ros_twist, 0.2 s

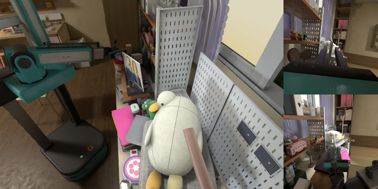R 432 423 1097, 86 -45 24, -46 -89 -1, 35. Camera 1063 -222 1565, -46 59 -66, 81 59 -4

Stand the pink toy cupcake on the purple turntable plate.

twist: {linear: {x: 0.000, y: 0.000, z: 0.000}, angular: {x: 0.00, y: 0.00, z: 0.00}}
gripper: {position: 0.035}
